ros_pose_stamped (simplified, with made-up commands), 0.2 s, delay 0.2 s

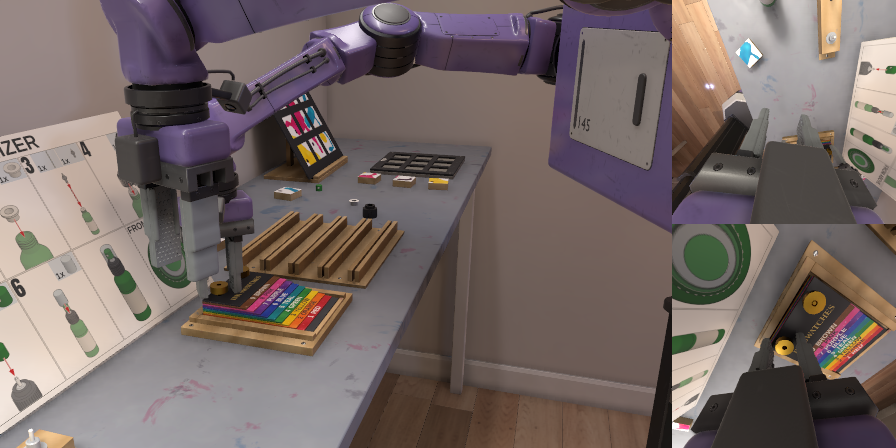R 623 -68 917, 0 1 -100, -96 -27 0, 34. L 629 201 1062, 0 0 -100, 69 -72 0, 42. Base. Camera 553 752 1273, -11 -94 -32, -99 11 -1
right_pose: {position: {x: 0.6225, y: -0.0683, z: 0.9170}, orientation: {x: -0.798, y: 0.603, z: 0.003, w: 0.003}}
right_gripper: {position: 0.0342}
left_pose: {position: {x: 0.6290, y: 0.2011, z: 1.0617}, orientation: {x: 0.929, y: 0.371, z: -0.001, w: 0.000}}
left_gripper: {position: 0.0420}
base: {forward: 0.0000, left: 0.0000, turn_left: 0.000}

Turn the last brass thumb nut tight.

right_pose: {position: {x: 0.6228, y: -0.0689, z: 0.9169}, orientation: {x: -0.994, y: 0.112, z: 0.004, w: 0.002}}
left_pose: {position: {x: 0.6290, y: 0.2010, z: 1.0618}, orientation: {x: 0.929, y: 0.371, z: -0.001, w: 0.000}}
